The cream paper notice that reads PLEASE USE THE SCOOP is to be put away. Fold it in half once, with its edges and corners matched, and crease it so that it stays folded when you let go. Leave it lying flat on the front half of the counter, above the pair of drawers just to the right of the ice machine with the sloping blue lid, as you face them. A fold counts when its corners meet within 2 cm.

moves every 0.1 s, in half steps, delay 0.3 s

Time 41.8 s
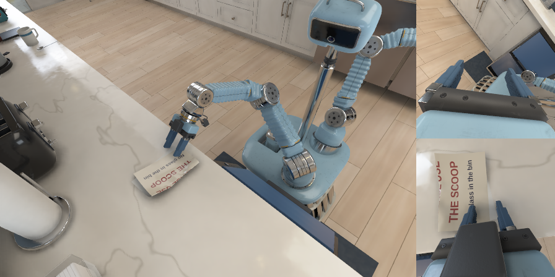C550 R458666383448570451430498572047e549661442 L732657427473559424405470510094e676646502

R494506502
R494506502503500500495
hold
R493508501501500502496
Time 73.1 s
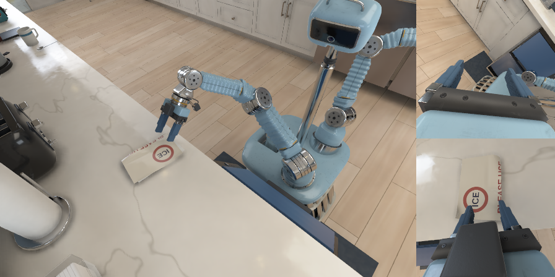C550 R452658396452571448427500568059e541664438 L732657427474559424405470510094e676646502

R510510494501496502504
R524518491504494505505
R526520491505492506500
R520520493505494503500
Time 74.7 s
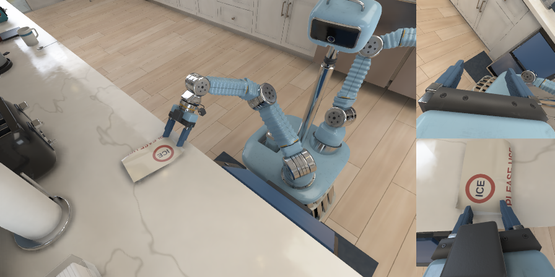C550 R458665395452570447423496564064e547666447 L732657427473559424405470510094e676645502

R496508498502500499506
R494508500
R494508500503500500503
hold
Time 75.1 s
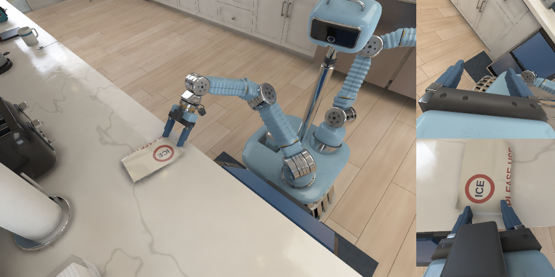C550 R458665395452570447423496564069e547666447 L732657427473559424405470510094e676646502

R494506500502500499503
hold
R494508500502500499503
R494506500
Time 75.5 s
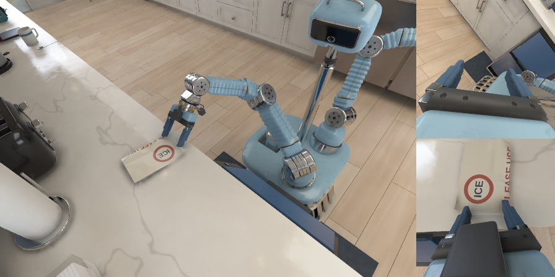C550 R457665395453571447423496564075e547666446 L732657427473559424405470510094e676646502

R494506500
R494506500501500502500
hold
hold
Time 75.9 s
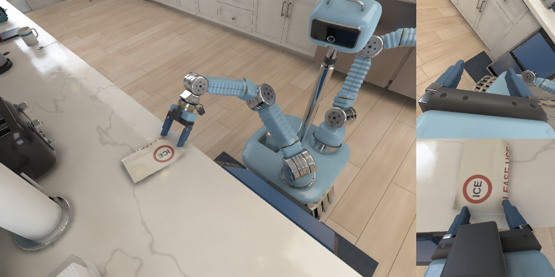C550 R457665395453571447423497564078e546666446 L732657427473559424405470510094e676646502

hold
R497498500
R497490497503498500490
R505488488500496500500
R512496480499494498478
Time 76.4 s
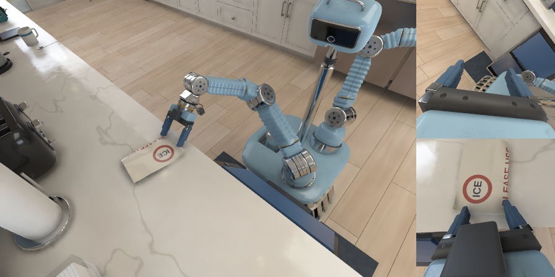C550 R456665396453571447423497564078e546666446 L732657427473559424405470510094e676646502

R518502472497490497500
R521502466499488496490
R520502468497490497500
R518504472499492498500
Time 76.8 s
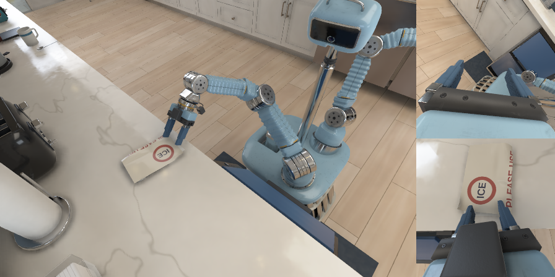C550 R459663392456571445421498561054e546665445 L732657427473559424405470510094e676646502

R510508484499494498500
R502510493e512508521
R499516498
R499520498
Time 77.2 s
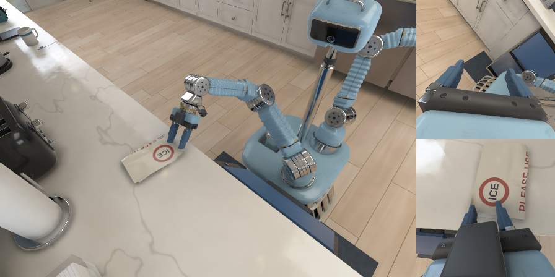C550 R462664387460571442417499556044e545665445 L732657427474559424405470510094e676646502

R499518498
hold
hold
hold
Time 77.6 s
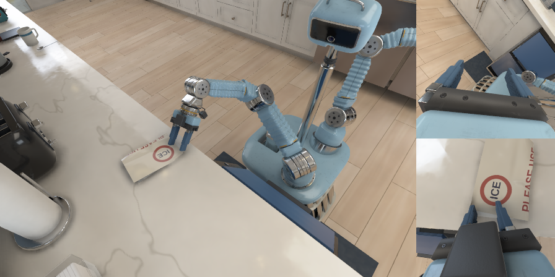C550 R463666387460570441417499556044e545667447 L732657427473559424405470510094e676645502

hold
R496510498502500499503
R494510500502500499504
hold
R493510501502500499504
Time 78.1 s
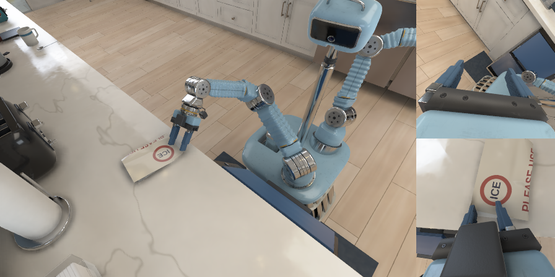C550 R463666387460570441417499556045e545667447 L732657427473559424405470510094e676645502

hold
R493510501
hold
R493510501502500499505
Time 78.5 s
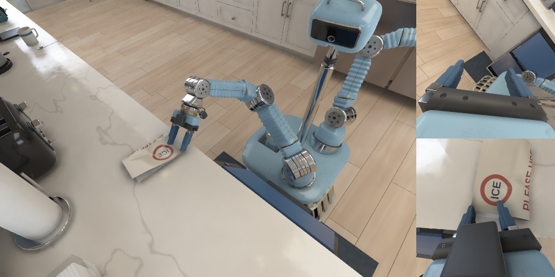C550 R462666387460570441417499556051e545667447 L732657427473559424405470510094e676645502

R493510501
R493510501
hold
hold
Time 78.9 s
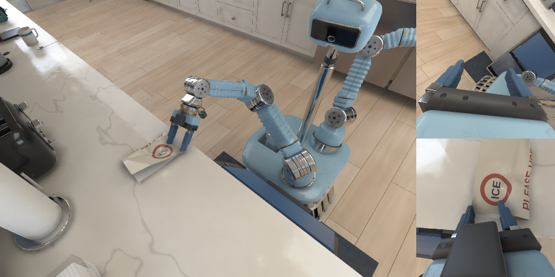C550 R462666388460570441417499555056e545667447 L732657427473559424405470510094e676645502

hold
hold
hold
hold
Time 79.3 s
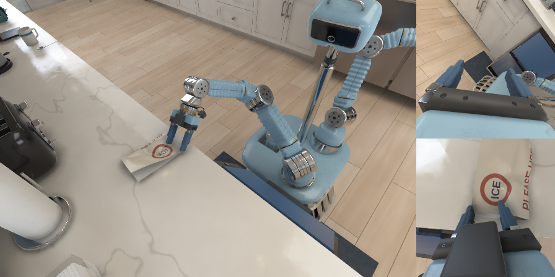C550 R462666388460570441417499555056e544668447 L732657427473559424405470510094e676645502

R496504498
R496498498
R496492498
R497484500
R499478498
R497476500
R492484506
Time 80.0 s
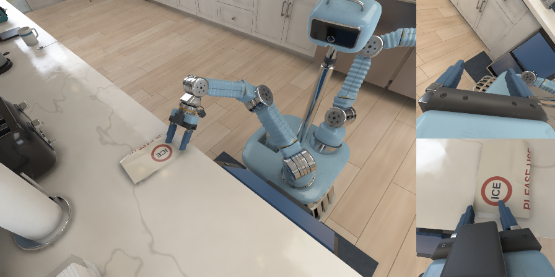C550 R461664388461571441417500555056e544667445 L732657427473559424405470510094e676645502

R486494517500502500500
R478502529
R474502538500504500500
R481502527
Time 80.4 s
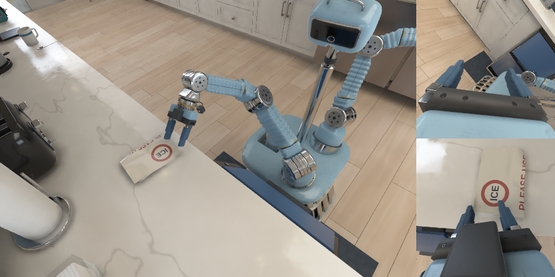C550 R460660390460571441417500556056e543665442 L732657427473559424405470510094e676645502

hold
hold
R499504498
hold
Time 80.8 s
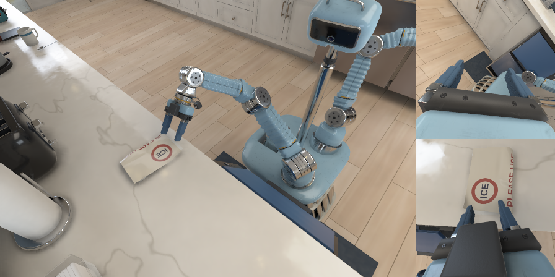C550 R457660395459571442418500557056e541666442 L732657427473559424405470510094e676645502

R493510498500496500500
R481522495500486500500
R476530497500484500500
R482530497
R494524500500496500500
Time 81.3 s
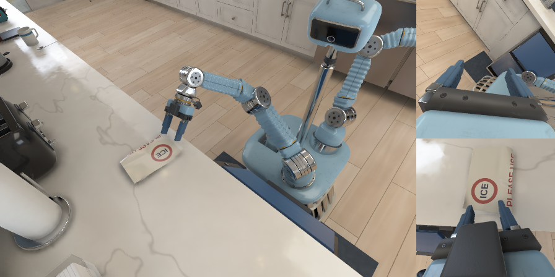C550 R456660395460571441417499555056e539668441 L732657427473559424405470510094e676645502

R499520498
R499514498
hold
hold
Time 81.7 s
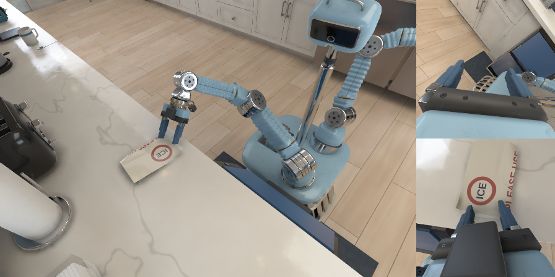C550 R454666395464571439413499550056e536671442 L732657427473559424405470510094e676645502

R496510498502500499504
R496510498502502499500
R496510501502504499505
R494510502502504499500
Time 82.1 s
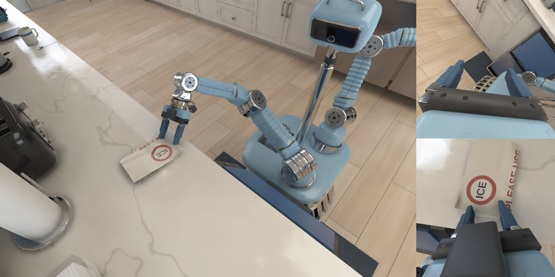C550 R454666395464570438413499550057e537671443 L732657427473559424405470510094e676645502

R493510501502504499505
R491510502502506499500
R493510501
hold
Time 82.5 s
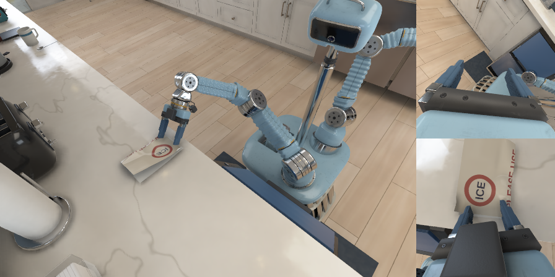C550 R453666396463570439414499552067e537671443 L732657427473559424405470510094e676645502

hold
hold
hold
hold
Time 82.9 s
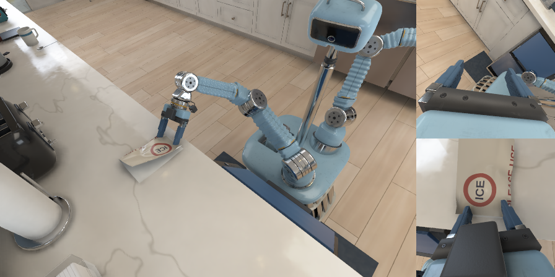C550 R453666396462570440415499553068e537670443 L732657427473559424405470510094e676645502

hold
hold
hold
hold
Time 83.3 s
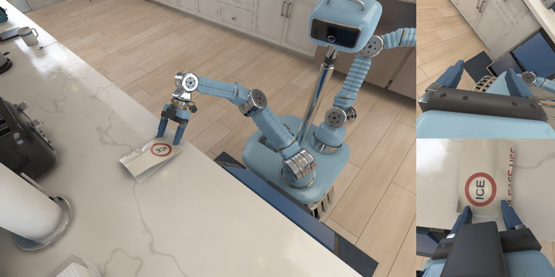C550 R453666396462570440415499553068e537670443 L732657427473559424405470510094e676645502

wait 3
R496506501504502502500
R496504501507502505504
R494504500505502506500
R494506500504502505506
R494506502
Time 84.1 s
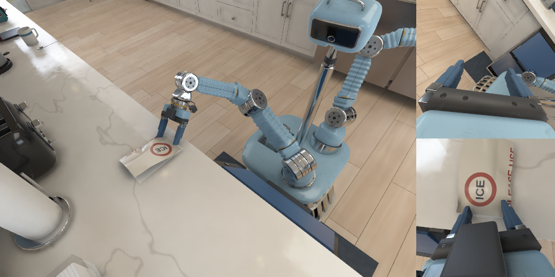C550 R453666396461570441416498554069e538670443 L732657427473559424405470510094e676645502

R494506502502504499500
hold
hold
hold
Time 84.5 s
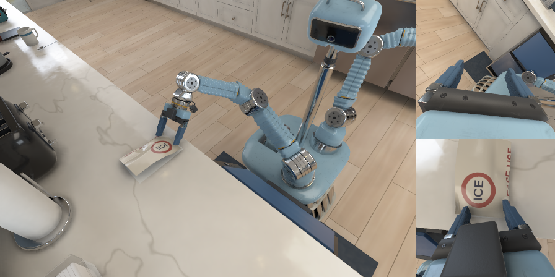C550 R452665397459570442416495555076e539669443 L732657427473559424405470510094e676645502

R494506500501500502504
R493506501500502500507
R494508502
R494508502500502497500
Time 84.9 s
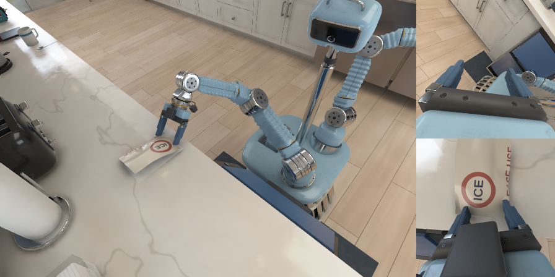C550 R452665397458571443417496556077e539669443 L732657427473559424405470510094e676645502

R494510502499502496500
R494512500498502494500
R494512500
R494510500500500497500
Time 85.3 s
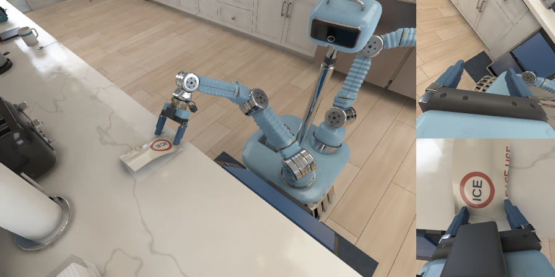C550 R452666397459570442417498556083e538670443 L732657427473559424405470510094e676645502

R494510500498500494500
R494508500497500490500
R494504500493500485500
R494502500490502482500
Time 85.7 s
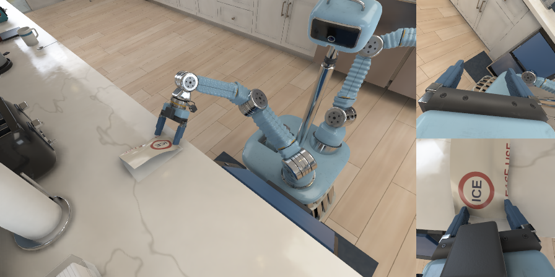C550 R451666398460570441418500557082e537670442 L732657427473559424405470510094e676645502

R496504498493502485500
R496506498
hold
hold
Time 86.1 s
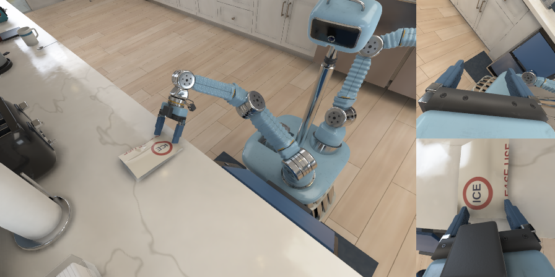C550 R451665398465570438418510557082e534671439 L732657427473559424405470510094e676645502

hold
R496496498
R496484498500500497496
R496480498500502497500
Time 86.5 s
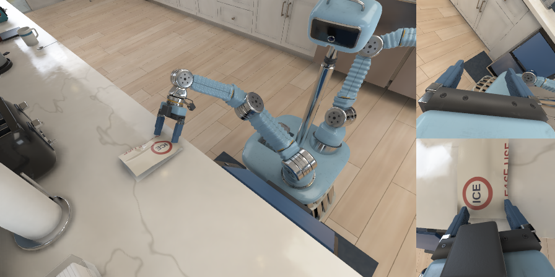C550 R451665398466570437418511557082e533671438 L732657427473559424405470510094e676645502

R493486498502506499486
R486494502503514500500
R479496500504520502479
R471496503507526502500
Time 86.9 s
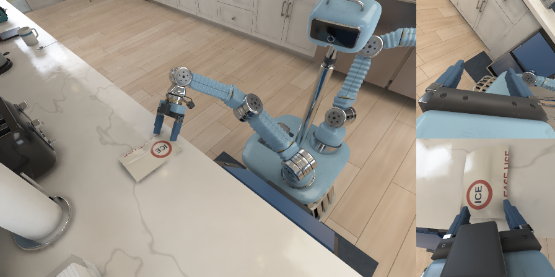C550 R451661398466571438419512557071e531669434 L731657427473559424405470510094e676645502

R467498504510532502472
R464500504513536503500
R463502505513538503470
R463502505511538504500
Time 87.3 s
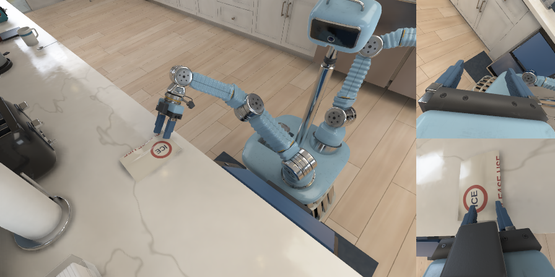C550 R446660399457572446428509569037e533666431 L732657427474559424405470510094e676645502

R465502506510536502500
R477502504507524502500
hold
R496502501
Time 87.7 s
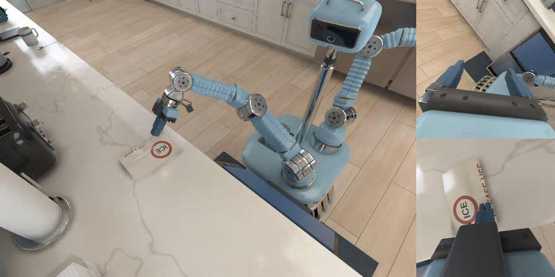C550 R440660400444575465448502585000e535662427 L732657427474559424405470510094e676645502

hold
hold
R492520494500504500500
R488534489500506500500
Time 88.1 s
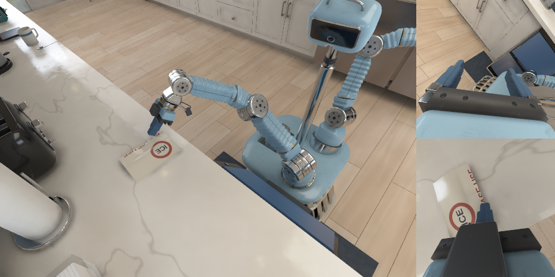C550 R438660401442575470455500589000e535661426 L732657427473559424405470510094e676645502

R491540492
R495532497
R497522500
R496508498
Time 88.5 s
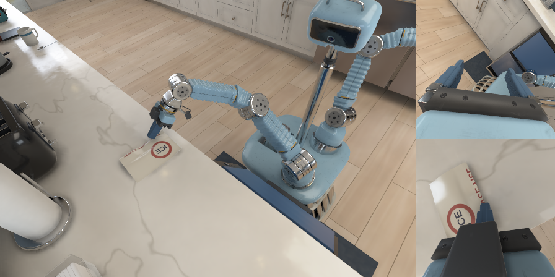C550 R437665399441575472457500590000e536662428 L732657427474559424405470510094e676645502

R496492498500502497500
R492476494
R472472474498512504500
R455484456498520510500
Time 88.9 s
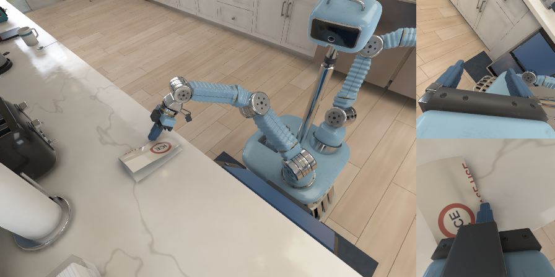C550 R436665400440575472457500590000e536662429 L732657427474559424405470510094e676645502

R462506464496518508500
R480524486498508504500
R493530501
R496528501
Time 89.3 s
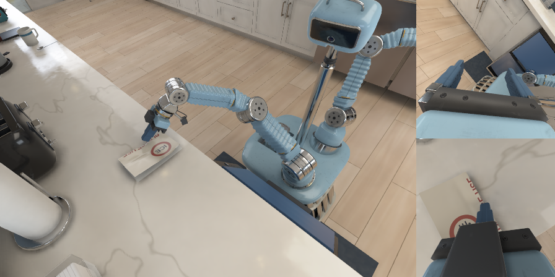C550 R431662393435573477466500594000e533661421 L731657426473559424405470510094e676645502

hold
R496506498
R493486498
R496466498
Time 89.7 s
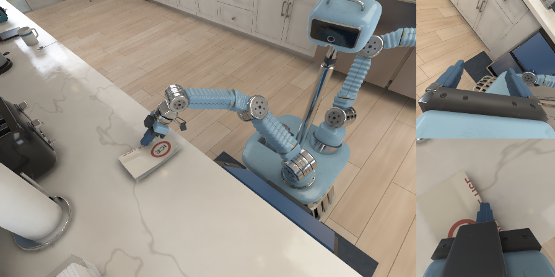C550 R430666394434572477467500594000e535661424 L732657427473559424405470510094e676645502

R496468498
hold
hold
hold
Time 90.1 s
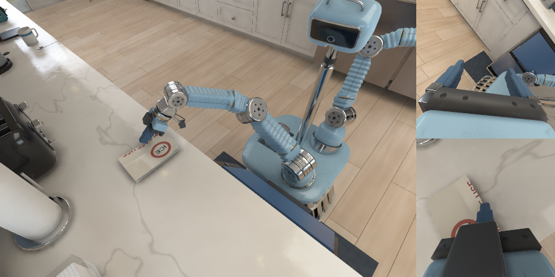C550 R430661394435572477467500594000e532661420 L732657427473559424405470510094e676645502

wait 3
R523486475502496496500
R551472452505490491500
R568476438507486486500
R567494436506486485500
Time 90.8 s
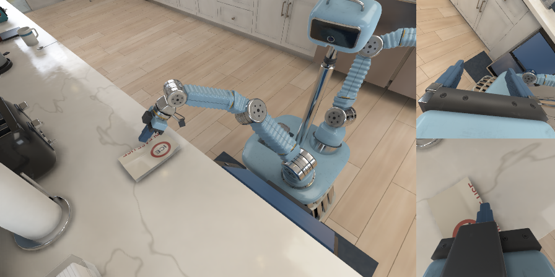C550 R431660393435573477466500594000e533661419 L731657427474559424405470510094e676645502

R562510440506486485500
R556520448506488485500e531482515
R533526467505492491500e526488525
R511532485503496495500
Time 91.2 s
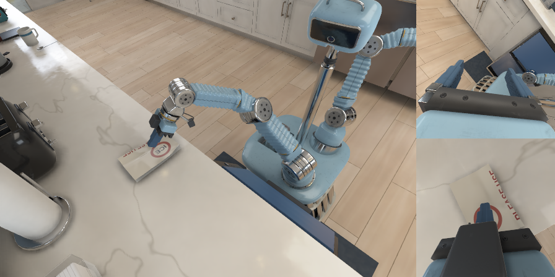C550 R445657381444579474458500591000e538656416 L732657427474559424405470510094e676645502

R502538496
R499540498
R497532500
R496520498
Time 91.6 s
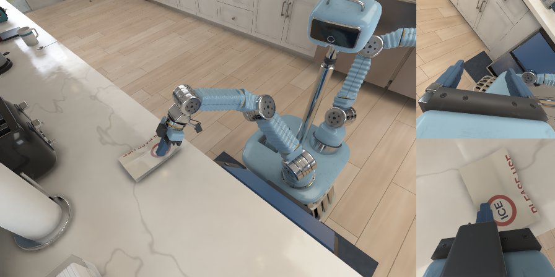C550 R450663376449582474454499589000e540655419 L732657427474559424405470510094e676645502

hold
R496502498
R496492498
R496478498
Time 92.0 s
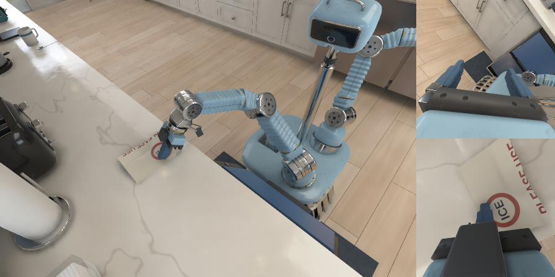C550 R450666377449582474454499589000e541655421 L732657427473559424405470510094e676645502

R495470504498500501500
R493468516
R492468540497500505500
R491468557496500508500
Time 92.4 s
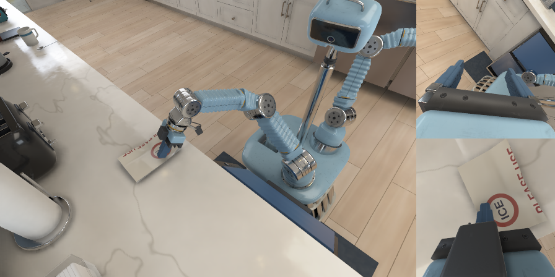C550 R450662377449582474454500589000e540655419 L732657427473559424405470510094e676645502

R492478546
hold
R496502498500500500500
hold
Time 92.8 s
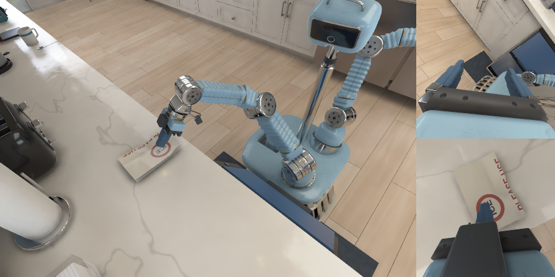C550 R449656386445579472454500589000e541655422 L732657427473559424405470510094e676645502

hold
hold
hold
R493504498
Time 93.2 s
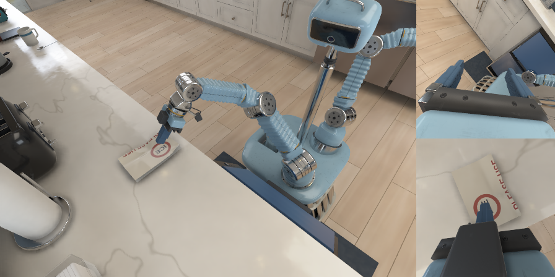C550 R449656386445579472454500589000e541655422 L732657427473559424405470510094e676645502

hold
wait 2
R483506538497494503500
R469510575497490505500
R465516592497488505500
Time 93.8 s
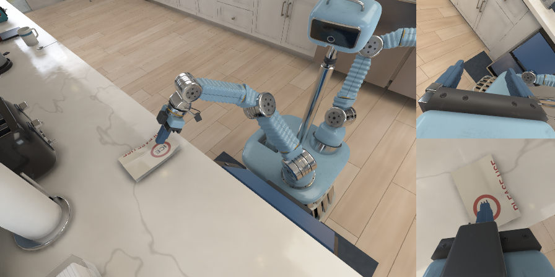C550 R449656386445579472454500589000e540655422 L732657427473559424405470510094e676645502

R471518574497490505500
R477524548498494504500
R487528522
R494534505500498500500
